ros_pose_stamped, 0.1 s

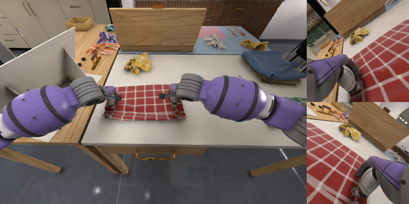R 545 -90 815, 2 0 -100, 100 4 2, 37, tips 15 21 124, 21 72 125, 4 74 125, -13 71 122. L 531 182 814, 2 0 -100, -100 -7 -2, 20, tips 16 -34 122, 21 -67 124, 4 -71 124, -13 -70 122. Base. Head 0 50. Camera 179 0 1250, 64 0 -77, 0 -100 0
right_pose: {position: {x: 0.5449, y: -0.0904, z: 0.8148}, orientation: {x: 0.694, y: 0.720, z: 0.006, w: 0.006}}
right_gripper: {position: 0.0366}
right_thumb: {thumb_x: 0.0148, thumb_y: 0.0211, thumb_z: 0.1236}
right_index: {index_x: 0.0209, index_y: 0.0718, index_z: 0.1251}
right_middle: {middle_x: 0.0039, middle_y: 0.0737, middle_z: 0.1252}
right_ring: {ring_x: -0.0125, ring_y: 0.0707, ring_z: 0.1215}
left_pose: {position: {x: 0.5307, y: 0.1823, z: 0.8138}, orientation: {x: -0.733, y: 0.681, z: -0.007, w: 0.005}}
left_gripper: {position: 0.0197}
left_thumb: {thumb_x: 0.0158, thumb_y: -0.0341, thumb_z: 0.1217}
left_index: {index_x: 0.0211, index_y: -0.0669, index_z: 0.1243}
left_middle: {middle_x: 0.0042, middle_y: -0.0707, middle_z: 0.1242}
left_ring: {ring_x: -0.0126, ring_y: -0.0702, ring_z: 0.1217}
base: {forward: 0.0000, left: 0.0000, turn_left: 0.000}
head: {pan: -0.002, tilt: 0.872}

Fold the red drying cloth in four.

right_pose: {position: {x: 0.5430, y: -0.0914, z: 0.8108}, orientation: {x: 0.694, y: 0.720, z: 0.007, w: 0.008}}
right_gripper: {position: 0.0288}
right_thumb: {thumb_x: 0.0158, thumb_y: 0.0301, thumb_z: 0.1226}
right_index: {index_x: 0.0209, index_y: 0.0668, index_z: 0.1241}
right_middle: {middle_x: 0.0039, middle_y: 0.0707, middle_z: 0.1243}
right_ring: {ring_x: -0.0125, ring_y: 0.0677, ring_z: 0.1215}
left_pose: {position: {x: 0.5287, y: 0.1813, z: 0.8118}, orientation: {x: -0.732, y: 0.681, z: -0.006, w: 0.005}}
left_gripper: {position: 0.0093}
left_thumb: {thumb_x: 0.0165, thumb_y: -0.0398, thumb_z: 0.1207}
left_index: {index_x: 0.0211, index_y: -0.0619, index_z: 0.1235}
left_middle: {middle_x: 0.0042, middle_y: -0.0662, middle_z: 0.1245}
left_ring: {ring_x: -0.0126, ring_y: -0.0652, ring_z: 0.1217}
head: {pan: 0.000, tilt: 0.869}
